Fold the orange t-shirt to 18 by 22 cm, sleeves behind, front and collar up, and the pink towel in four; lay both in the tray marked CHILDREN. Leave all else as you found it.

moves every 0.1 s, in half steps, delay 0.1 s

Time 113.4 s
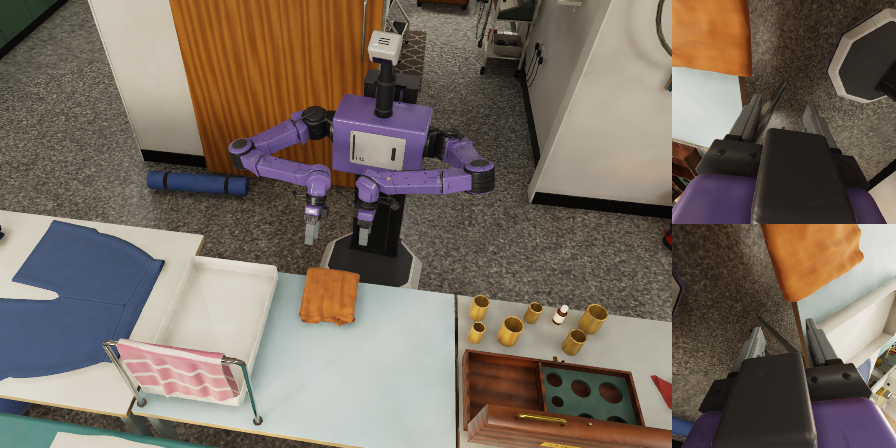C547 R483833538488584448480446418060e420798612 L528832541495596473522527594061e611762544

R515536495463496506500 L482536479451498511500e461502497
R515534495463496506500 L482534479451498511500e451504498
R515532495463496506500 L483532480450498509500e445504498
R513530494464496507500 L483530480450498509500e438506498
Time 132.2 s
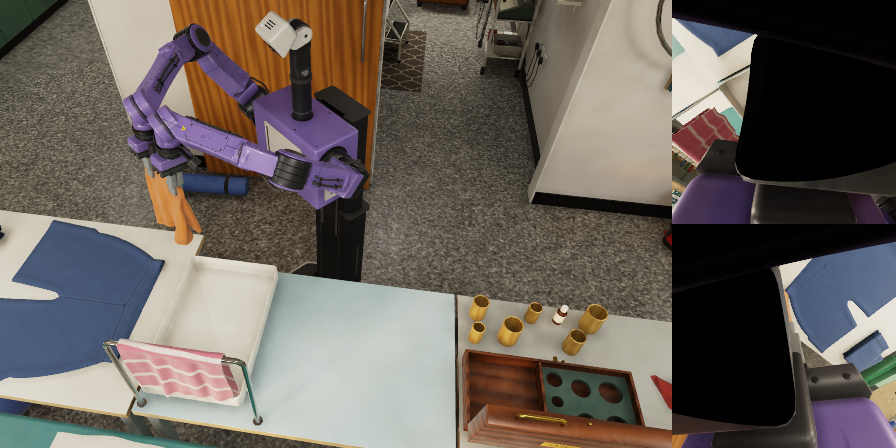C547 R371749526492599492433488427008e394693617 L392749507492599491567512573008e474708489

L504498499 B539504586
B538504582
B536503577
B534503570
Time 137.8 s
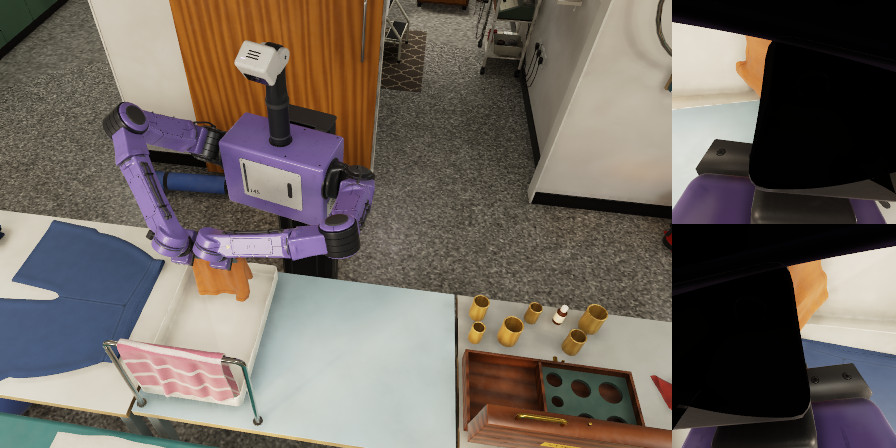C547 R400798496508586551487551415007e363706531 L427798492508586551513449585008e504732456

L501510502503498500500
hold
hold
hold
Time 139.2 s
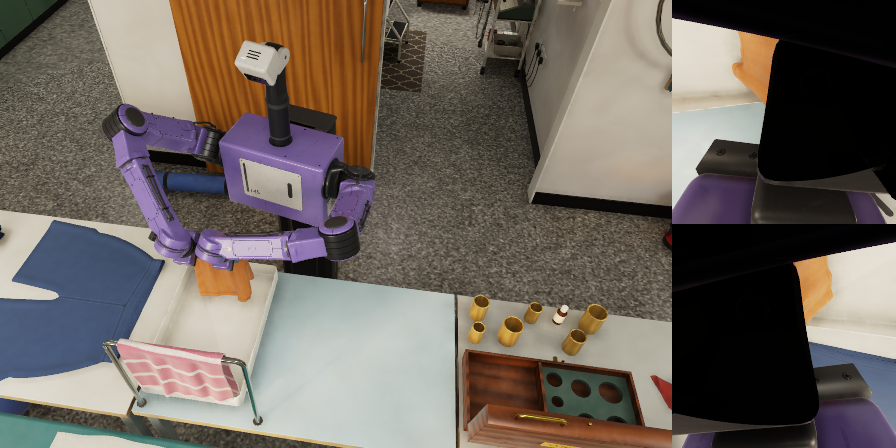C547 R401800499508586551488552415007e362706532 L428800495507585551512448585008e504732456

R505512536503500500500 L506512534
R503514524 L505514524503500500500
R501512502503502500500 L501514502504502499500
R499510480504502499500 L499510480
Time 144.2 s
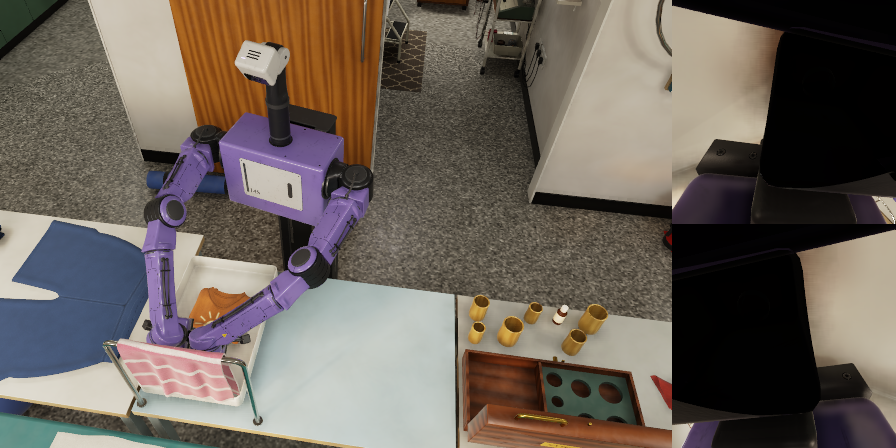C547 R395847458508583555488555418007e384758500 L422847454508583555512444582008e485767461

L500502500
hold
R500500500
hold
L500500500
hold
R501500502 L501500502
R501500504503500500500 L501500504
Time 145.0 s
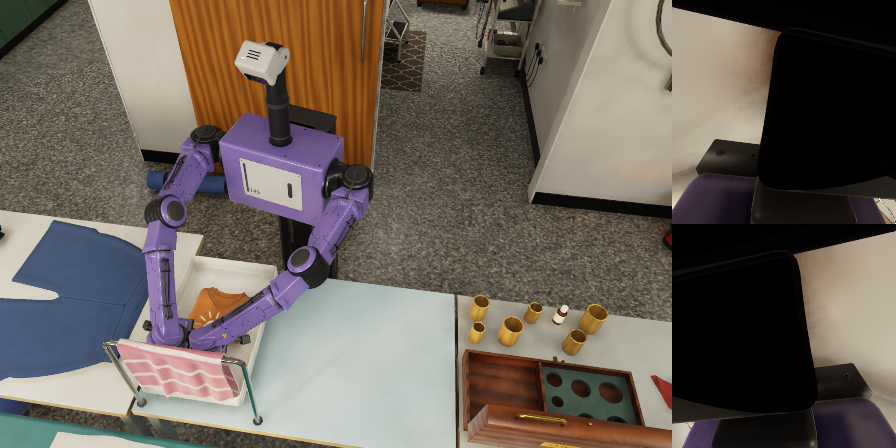C547 R395847458508583554488555417007e384759500 L422847454508583555512445582008e485768461

R502502511504500499500 L502502511504500499500
R503502519507500499500 L502502517507500499500
R503502524510500499500 L504502523511500498500
R502502527513500499500 L504502529511500498500
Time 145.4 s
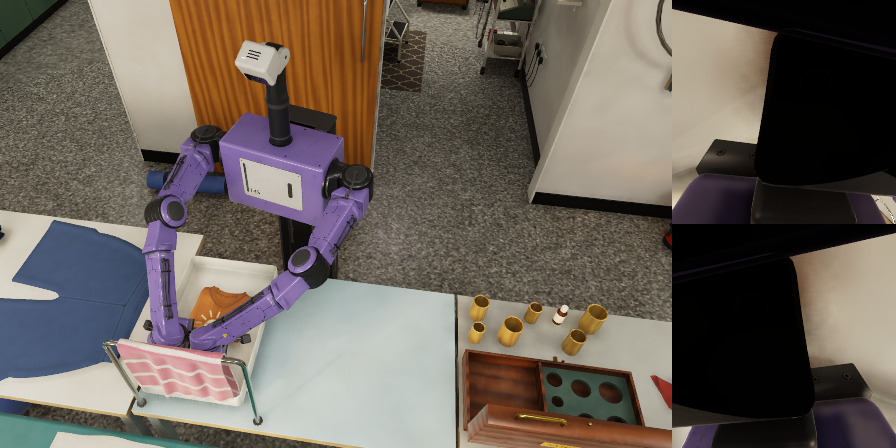C547 R395847460509582557488557419007e384759500 L422847456508582557512443581008e485768461

R504502529514500498500 L505502530513500497500
R502502527514500498500 L505504527511500498500
R503502524511500498500 L504504523511500498500
R501502520 L503502519
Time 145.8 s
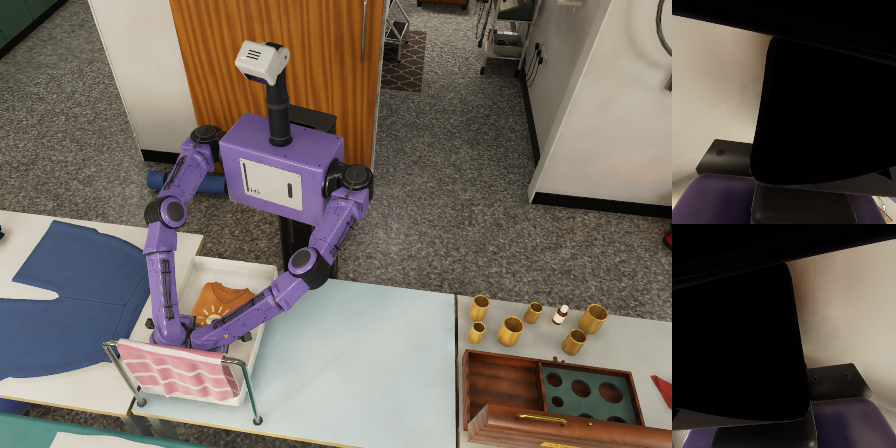C547 R396848464509577563488563424007e384760500 L423848460509578562511437577008e485770461

R502502514506500500500 L503502513506500498500
hold
hold
hold
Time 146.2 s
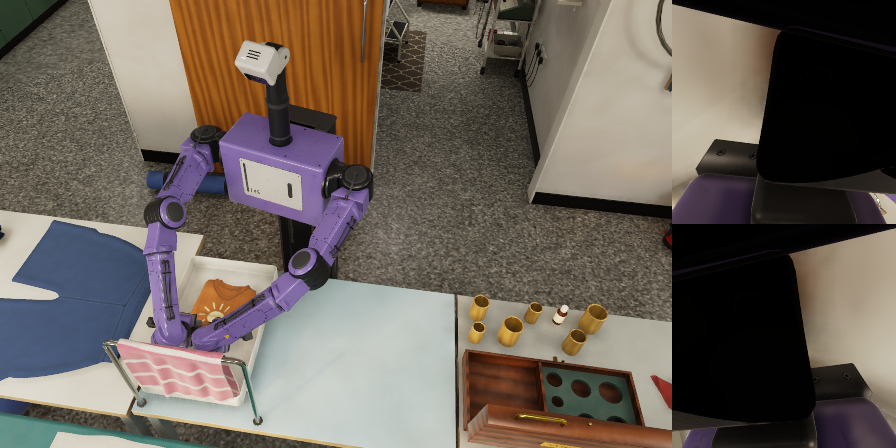C547 R396848466510575565488566425007e384760500 L423848462510575565511434575008e485770461

hold
R500500500500500500519 L500500500500500500518
R499494496 L499496496
R499488490 L498490491
R498478483 L497478484
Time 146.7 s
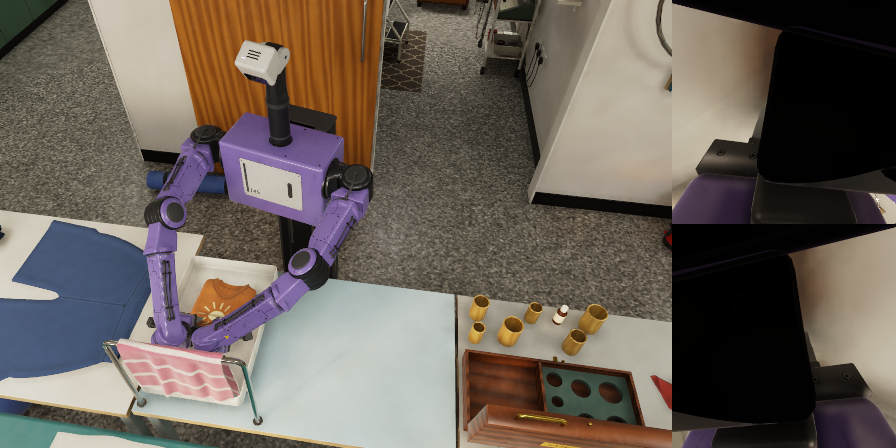C547 R396848466509575565488566426026e384760500 L423848462510575565510434575026e485770461

R497472479 L497470479
R496466474499498498500 L496464474498500501500
R496460471494498500500 L496460471494500502500e503484492
R498458473486500502500e483454504 L496458474484500503500
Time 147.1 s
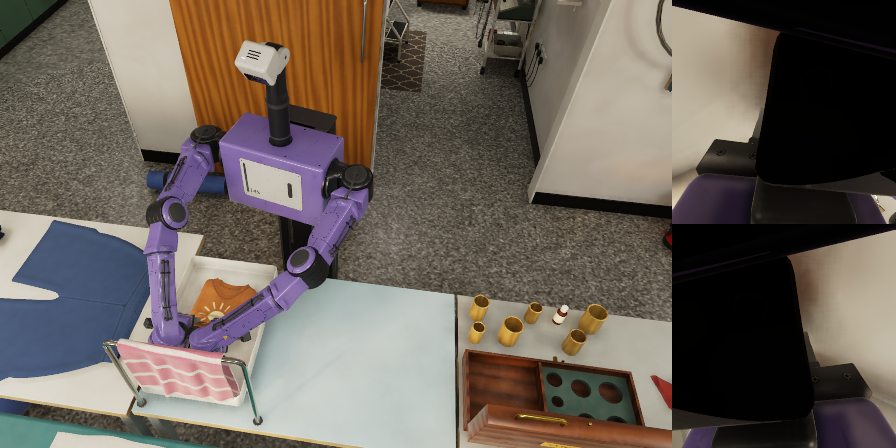C547 R395844463509576565489566425026e385760500 L423844459510576565511434575026e484769461

R497458476474500504500 L497458476474500504500
R497462481467500505500 L499462480466502506500
R497464484461500504500 L498466486463500506500
R497468487460500506500 L499468487460500506500
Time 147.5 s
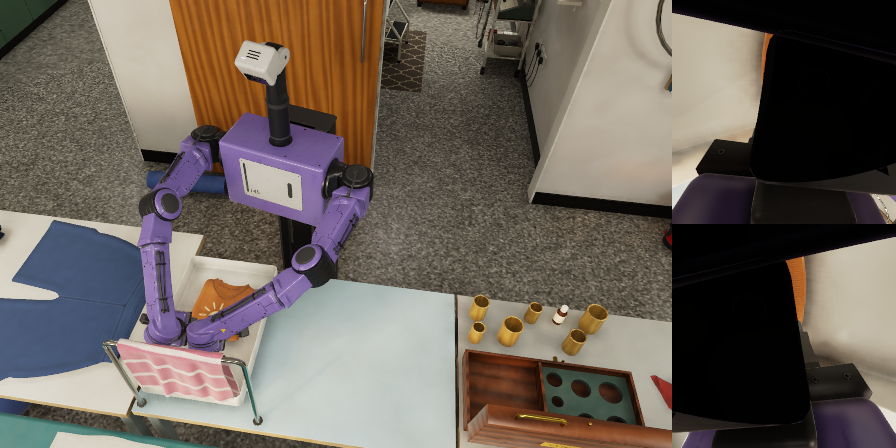C547 R395836458507584553488554417026e379746502 L422836454508585552513447584026e491758457

R498468489459500504500 L499468490460500506500
R498470491459500504500 L499468490460500506500
R498468491459500504500 L501468492461500507500e529442494
R496464493460500506500 L501466492461500507500e529446496
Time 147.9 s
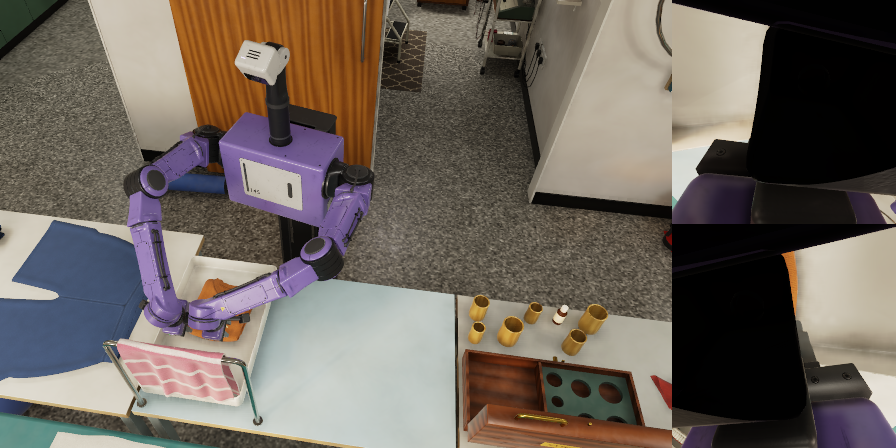C547 R394832457505594534486535407026e375734506 L422832453505594534514466593026e495750455

R496460493461500504500 L502462493463500506500
R498460494469500503500 L500460494467500505500
R499462496476500503500 L502462496474500504500
R499468498486500502500e488468526 L500468497483500502500
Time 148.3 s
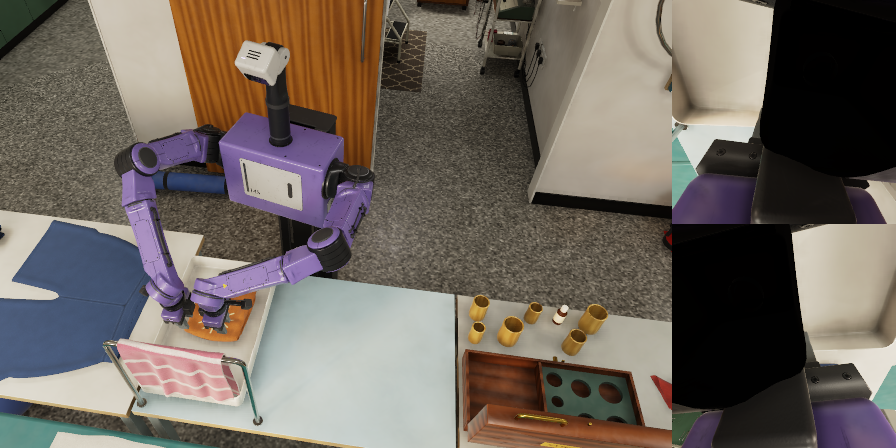C547 R394825455502599512486512402026e371722513 L422825451501599512515487598026e499740455

R499476498491500502500 L502476499
R499486498
hold
L500498500
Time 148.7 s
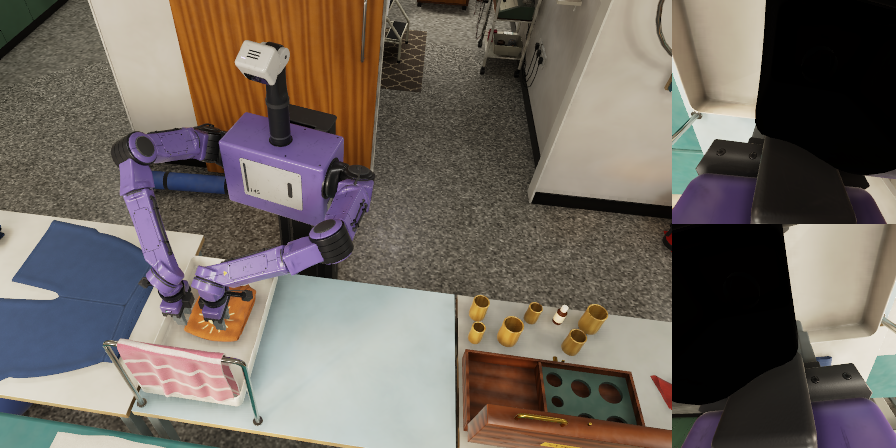C547 R394821455501600505485505401026e370717516 L422821451500600505515495599026e500735456

hold
hold
R500486500499500498534 L503486497500500500534
R499468496497500500500 L506470495498500501500
R498444491494500500500 L511444488496500501500
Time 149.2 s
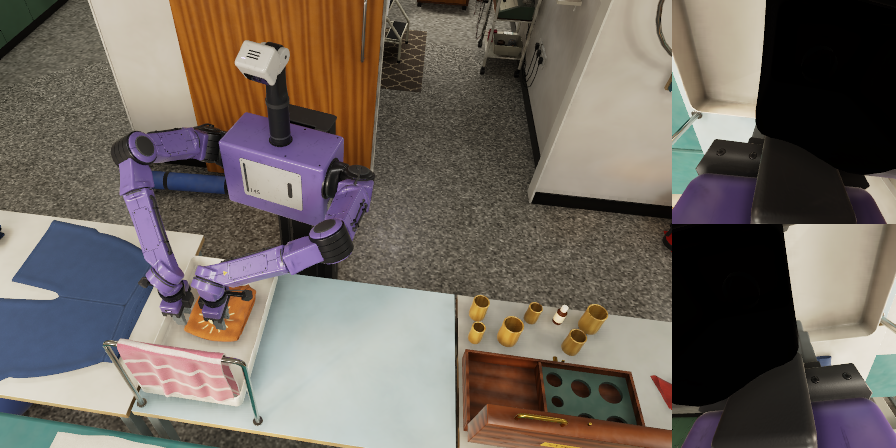C547 R393820455501600505486505401056e369716517 L422820451500600505515495599026e501734456

R498426489493500501500 L515426487e527462506
R497410484490500501500 L518408481494500500500e531458508
R494400481489500502500 L519400476494500500500e532458509
R492394475489500502500 L518394471493500501500e530454513
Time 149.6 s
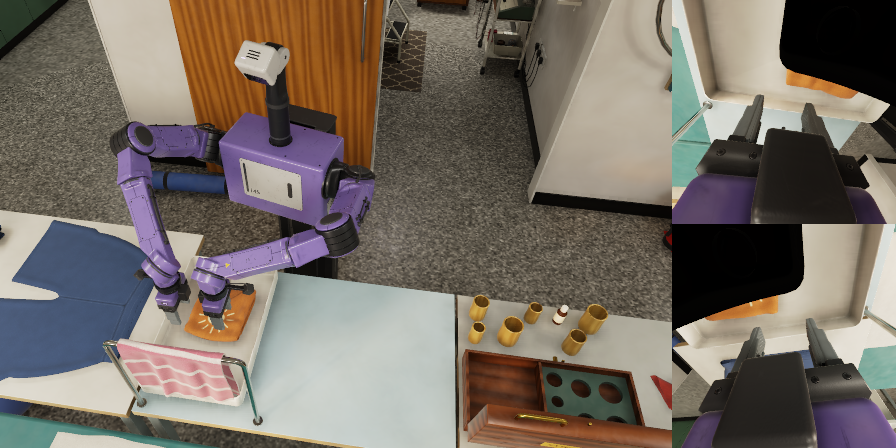C547 R393807453501600500486500401060e369710523 L425807448500600502515498599060e506727457

R494394471489500502500 L516394467493500501500e527454516
R492394467489500502500 L518394463493500501500e523456517
R493394464486500502500 L518394460493500501500e520460517
R492396460486500502500 L517396456493500501500e514464517
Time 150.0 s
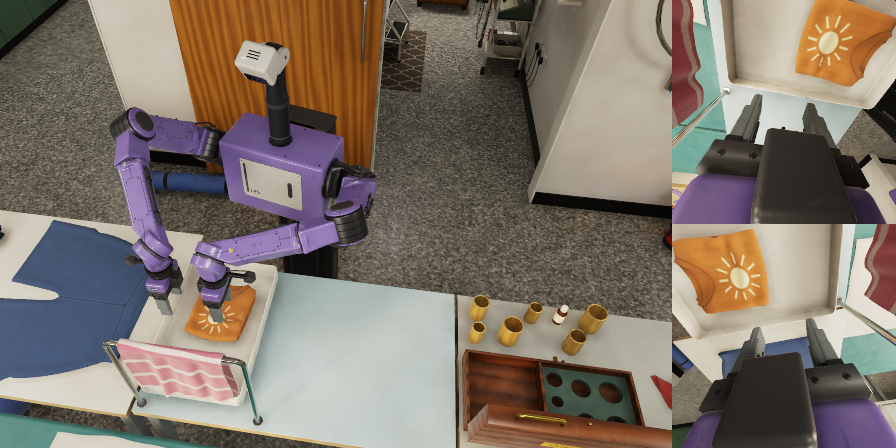C547 R392789448499600493486493401060e370704528 L428789442499600498515502599060e510720460

R490398455486500502500 L516398452492500499500e509468516
R488402450484500503500 L515402444492500499500
R488406444483500502500 L513404439490500501500
R487410437481500503500 L512410431490500501500
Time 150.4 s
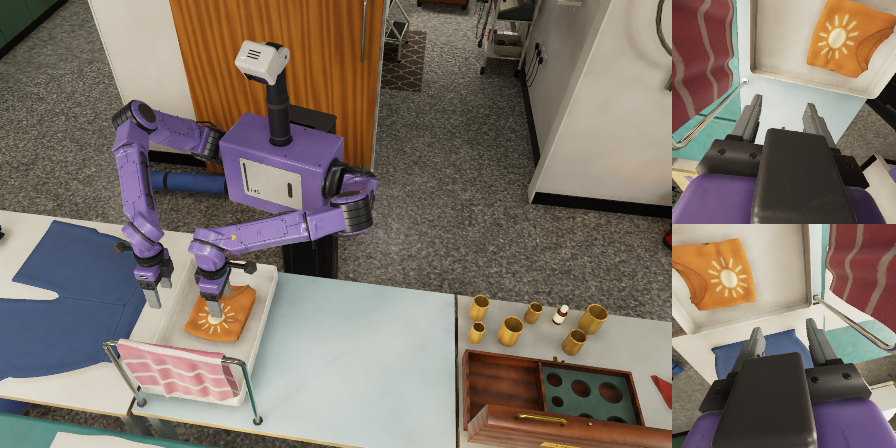C547 R390774441498599485486485402060e371702529 L430774435499600494515506599060e512716462

R488416431479500503500 L510414426489500502500
R487426421477500504500 L509424416487500501500
R485438412474500504500 L507436407486500502500e469506501
R484458402474502504500 L503456397483500502500
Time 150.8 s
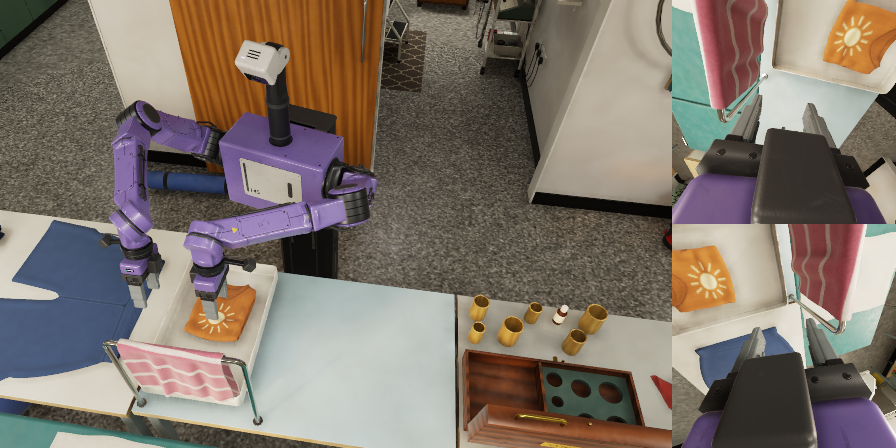C547 R388758428497596472486472405060e376702525 L432757421498599487515513598060e508713464

R483480398471502504500 L499478392483500502500
R485506407473500505500 L496504398483500502500
R487524421474500504500 L495522412486500502500
R491530441480500504500 L493530434489500502500
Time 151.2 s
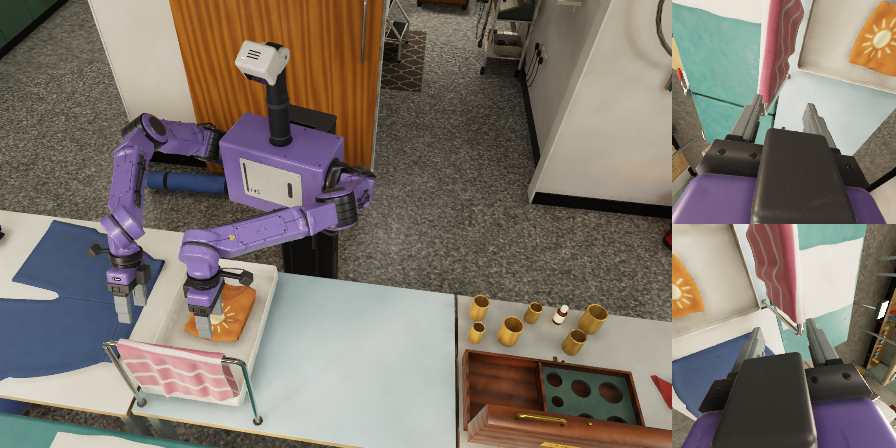C547 R385755412494591458487458410060e379708518 L432754403496598478515522596060e500717463

R494528460486500502500 L495528454490500501500
R497520479 L497520476
R499510490494500500500
R500504497
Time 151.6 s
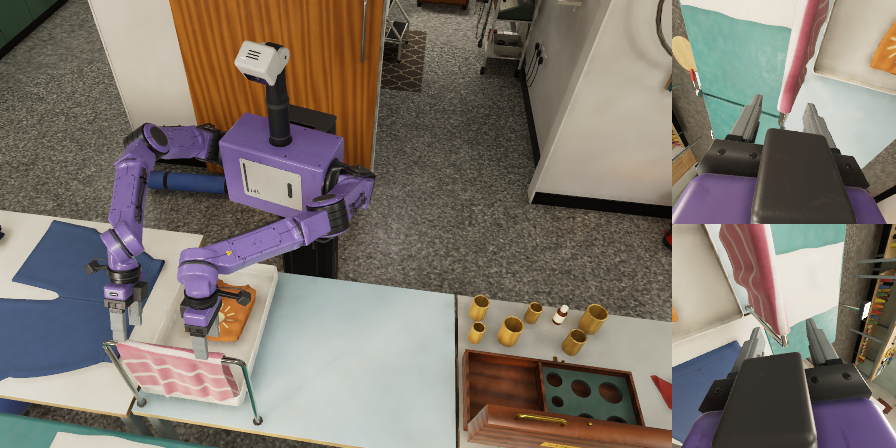C547 R384759405493587452487452413060e380711516 L431758396496597474515526595060e498720462

hold
hold
hold
R500504500 L500504500
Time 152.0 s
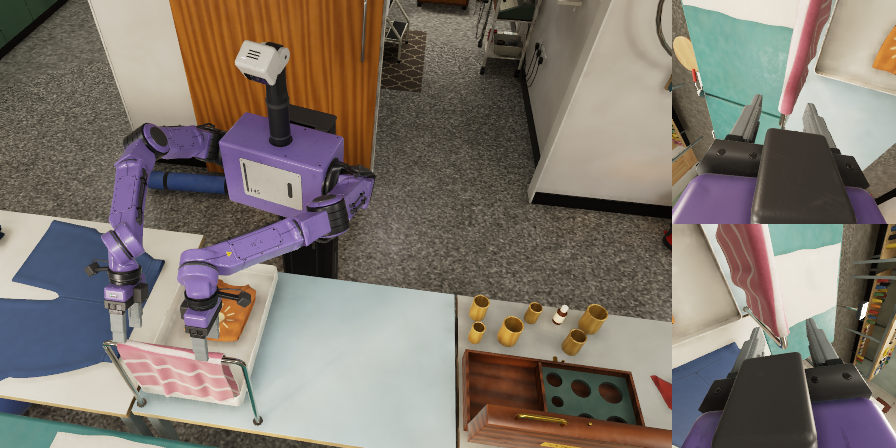C547 R384759405493587451487450414060e380710516 L431758396496596473515527595060e498720462

R501508502 L501508502
R503516500 L501516502
R502520499501500502500 L501522502
R500524494 L503528500
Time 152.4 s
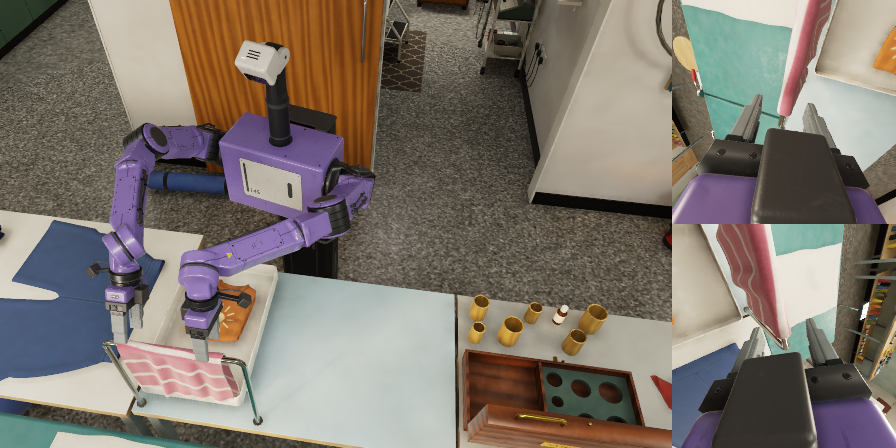C547 R384761405493587451487450414060e379711516 L431760396496596473515527595060e499720462

R501526492 L503530497e512514490
R501528489e496518490 L502532496
R499528487 L500530497
R498528489 L499528496500498500500
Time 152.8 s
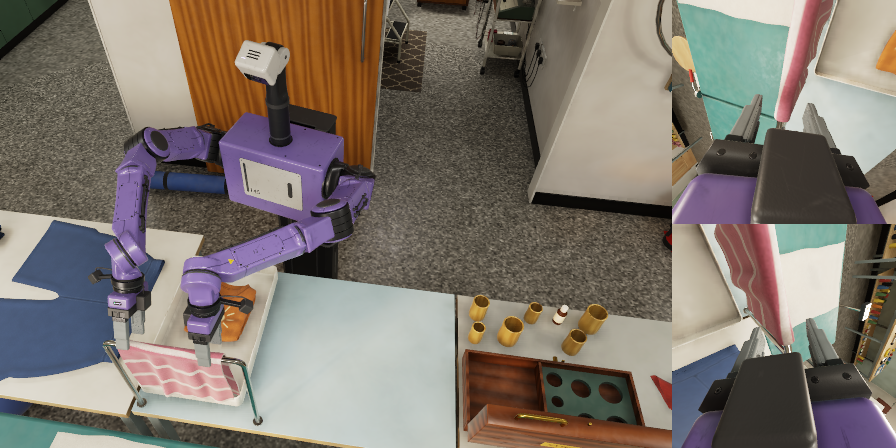C547 R384765404493587451487451414060e380712514 L432765396496596473515527595060e500722460

R496522490 L499524496
R499518493 L499518496
R500512494 L500514497
hold
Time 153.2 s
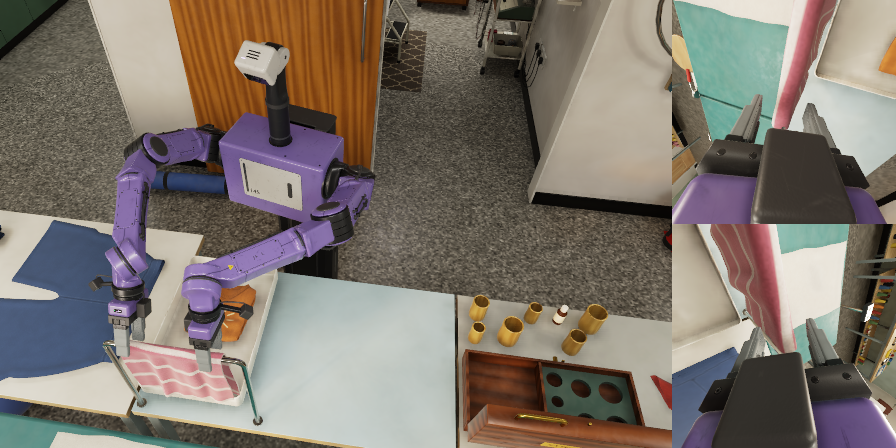C547 R384769402493587451487451414060e380715512 L431769395496596473514527595060e500724460

hold
R500500500
L500500500
hold
R500500500
R500500500500500500497 L500500500500500500497
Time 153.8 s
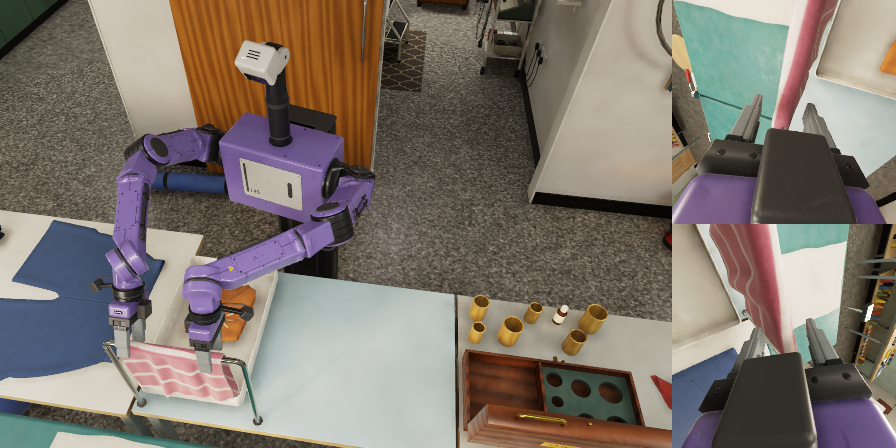C547 R384770402493587451487451414060e380716512 L431770395496596473514527595060e500724459

R500500500500500500496 L500500500500500500496
R500500500500500500497 L501500502500500500497
hold
R500500500500500500497 L500500500500500500497
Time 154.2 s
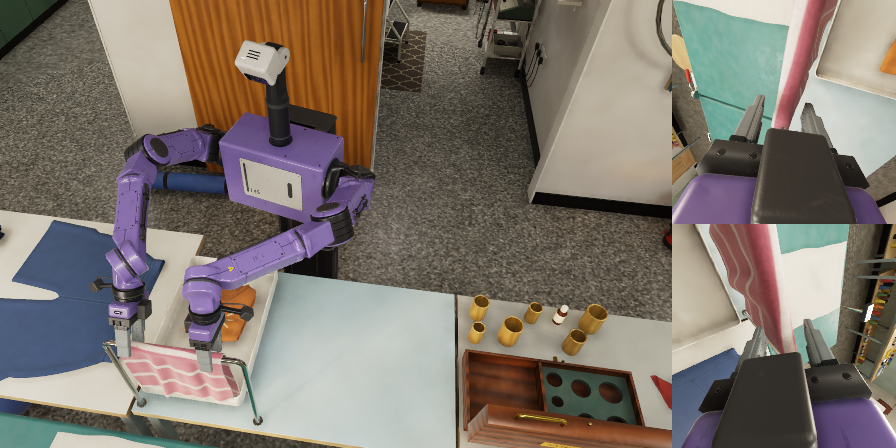C547 R384770401493587451487451414054e380716512 L431770395496596473514527595054e501724459

L500500500
R500500500500500500497 L500500500500500500497
hold
R500500500500500500497 L500498500500500500497
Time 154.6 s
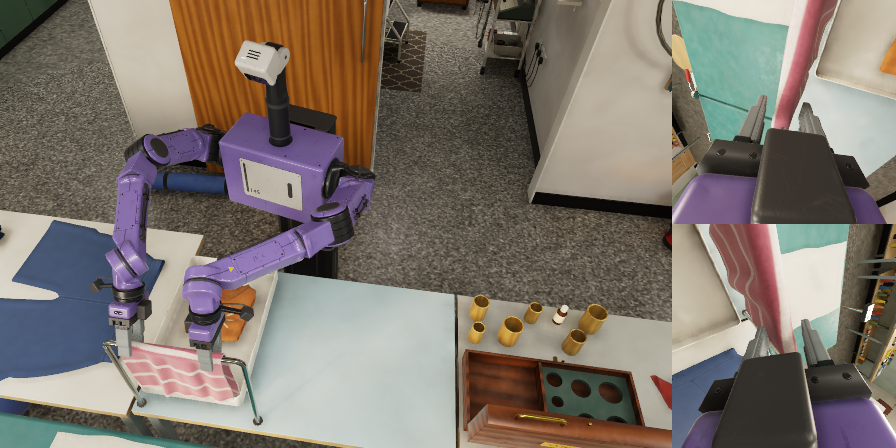C547 R384770401493587451487451414048e380716512 L431770395496596473514527595048e501724459

hold
R501498502498500501497 L500500500500500500497
hold
R500498500500500500497 L500500500500500500497
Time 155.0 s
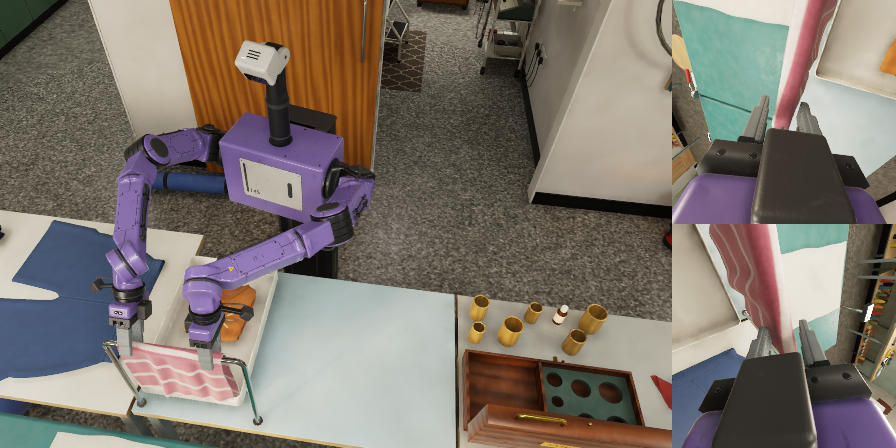C547 R384770401493587451487450414042e380716512 L431770395496596474514527595042e500724459

hold
R500500500500500500497 L500500500500500500497
hold
R500500500500500500497 L501500502500500500497
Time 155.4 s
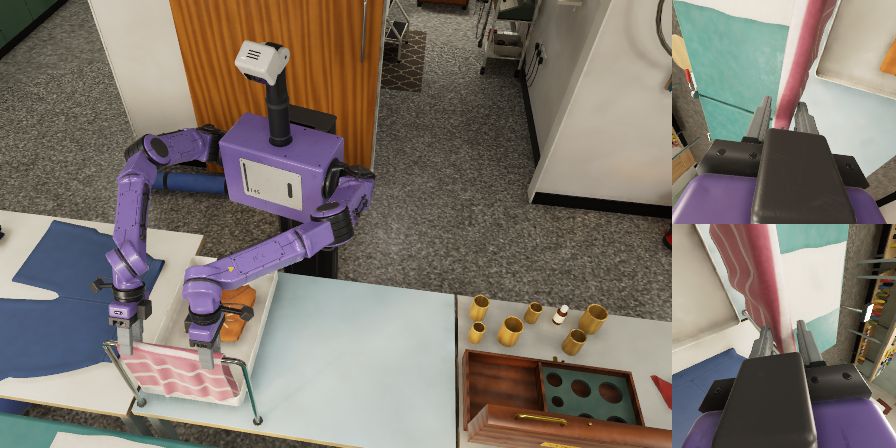C547 R384770401493587451487450414036e380716512 L431770394496596474514527595036e500724459

hold
R500500500500500500497 L501498502500500500497
R501500502
R501500502500500500497 L500500500500500500497
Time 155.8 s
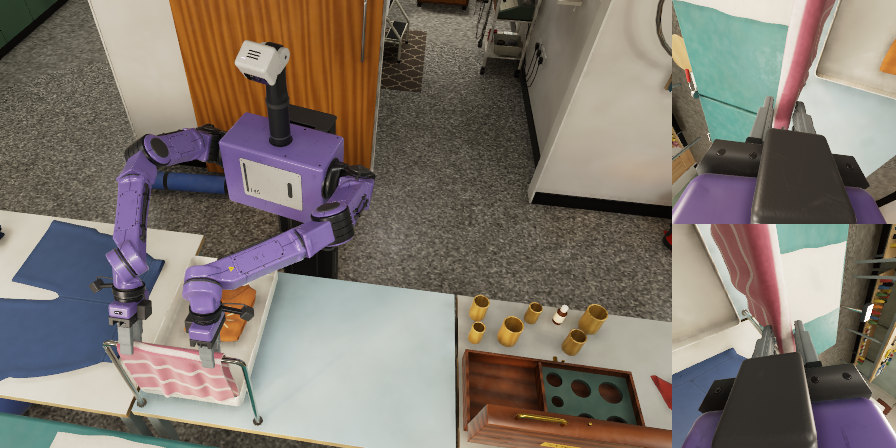C547 R384770401493587451487450414030e380716512 L432770395496596474514527595030e501724459

hold
R498500501500500500497 L500500500500500500497
hold
R500500500500500500497 L500500500500500500497
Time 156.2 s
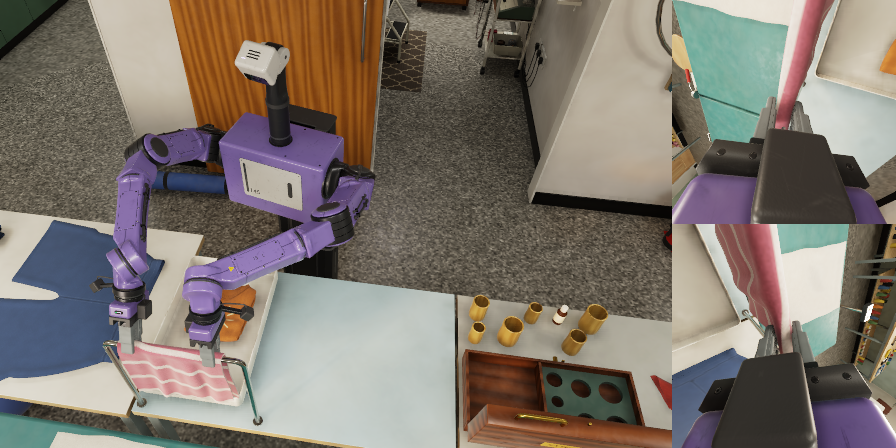C547 R384770402493587451487450414024e380716512 L432770395496596474514527595024e501724459

hold
R500500500500500500497 L500500500500500500497
hold
hold
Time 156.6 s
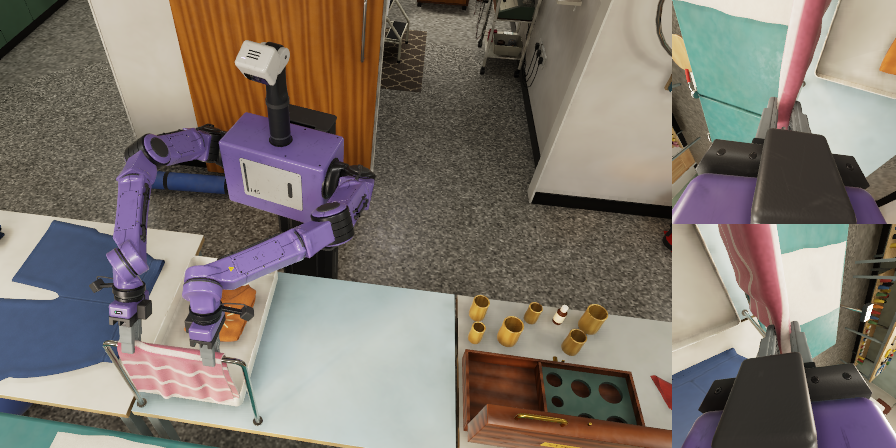C547 R384770402493587451487450414020e380716512 L432770395496596474514527595020e501724459

hold
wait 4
R500498500 L500498500
R500496503 L498496501
R500494503 L498494501
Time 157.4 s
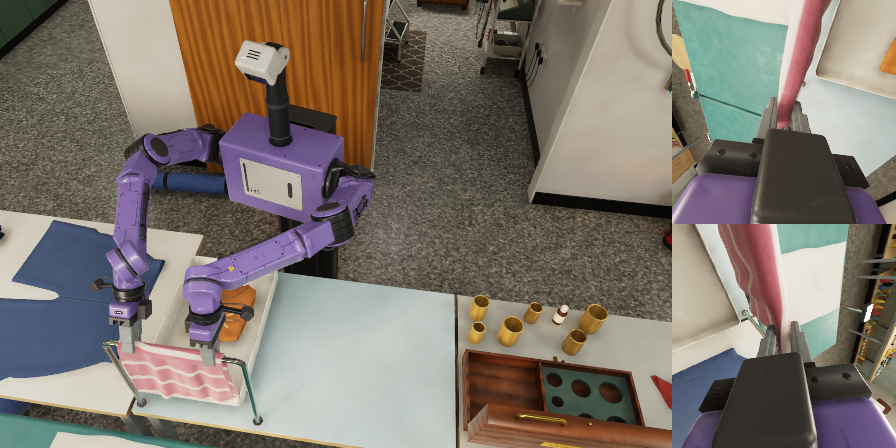C547 R384770401493587451487450414020e380716512 L432770395496596474514527595020e501724459

R501492504 L500492503
R500490506 L500488503
R501486507 L501484504
R501486507 L501484504
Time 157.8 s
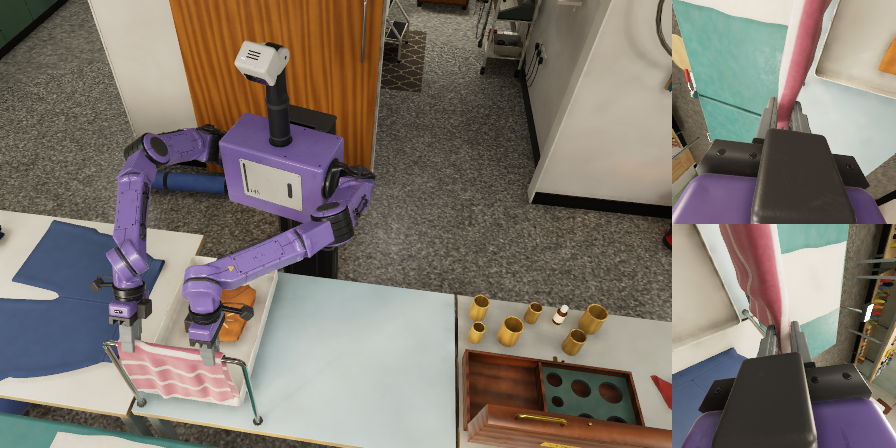C547 R384769402493587451487451414020e380715512 L431769395496597474514526595020e500724460

R501486507 L501482504
R501488507 L501484504
R501488507500500500497 L501486504
R502490506 L500492503500500500497
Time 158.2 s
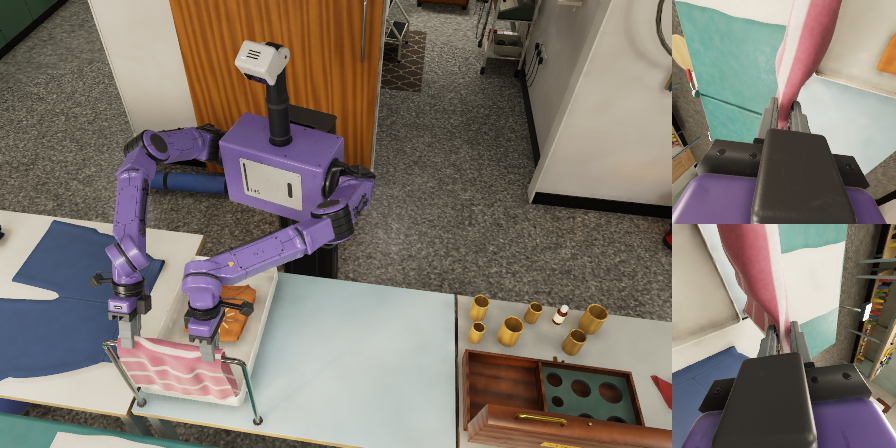C547 R384767403493587451487450414017e379714514 L432766396496596474514527595019e501722460

R501492504500500500497 L500492503
R501492504 L500490503500500500497
R500490506500500500497 L501488504
R501488507 L501488504
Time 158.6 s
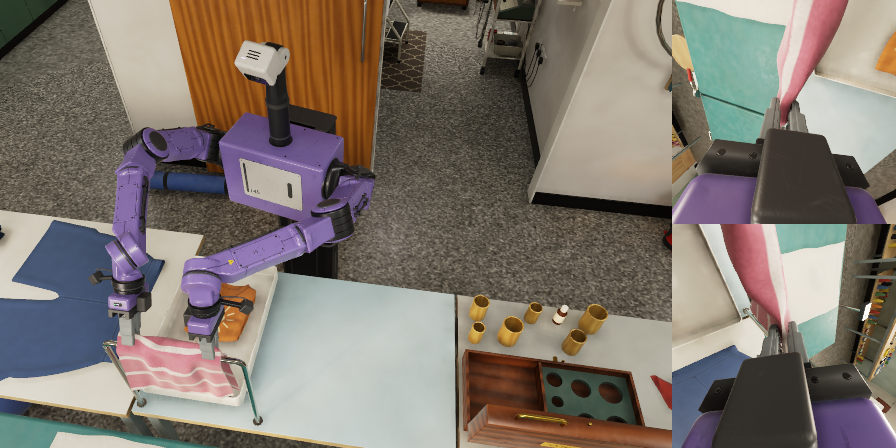C547 R384765404493587451487450414012e379712514 L432765396496596474514527595015e501722461

R502490506500500500497 L500488503
R501492504 L500490503
R501494504500500500497 L501492502
R500494503 L501494502
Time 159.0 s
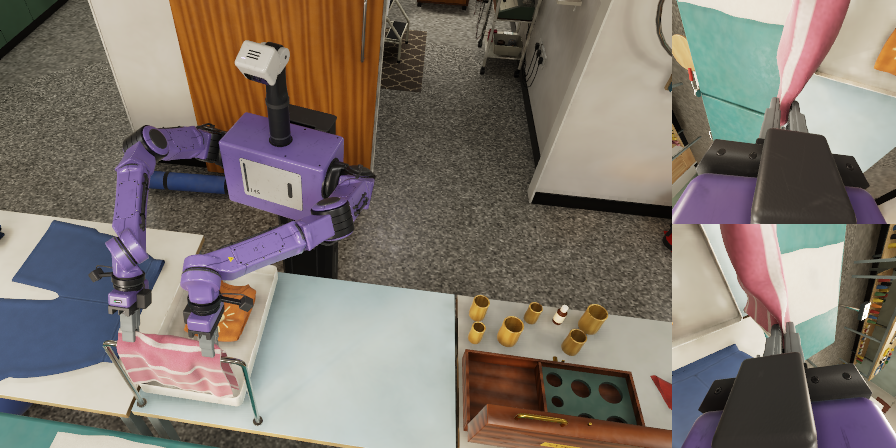C547 R384764405493587451487450414005e379712515 L432763396496596474514527595015e501721461

R501494504 L501494502
hold
hold
R500498500500500500508
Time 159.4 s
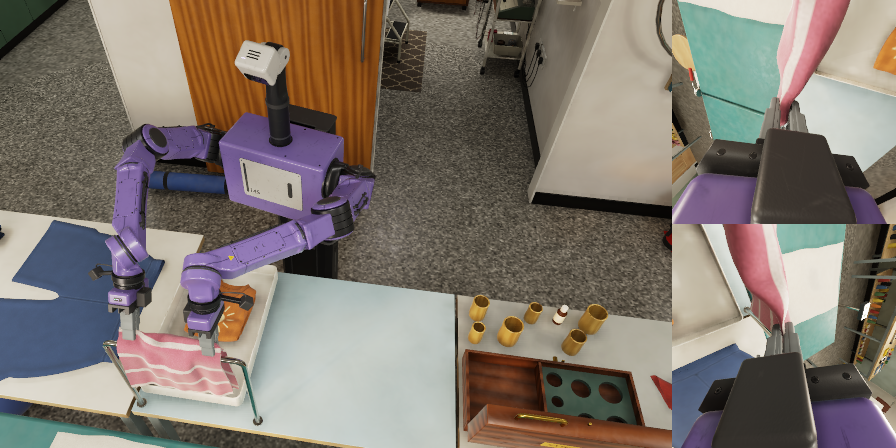C547 R384763405493587451487450414005e379711516 L432763397496596474514527595015e501721461

hold
R500500500500500500508
hold
hold
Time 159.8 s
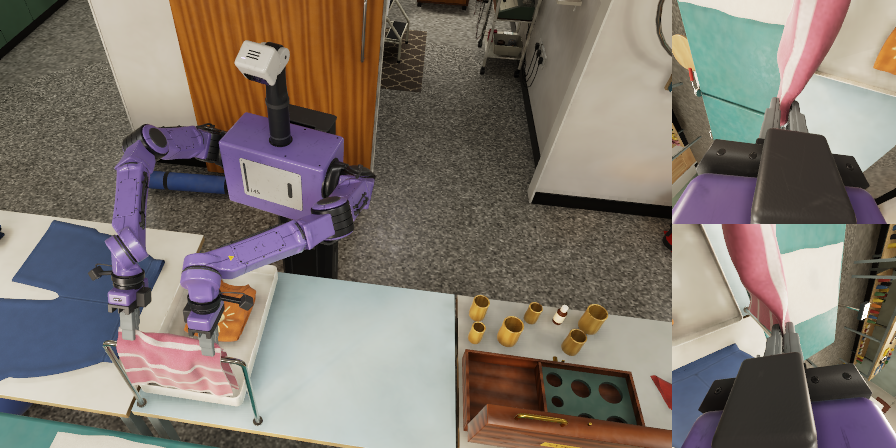C547 R384763405493587451487450414006e379711516 L432763397496596474514527595015e501721461

hold
hold
hold
hold
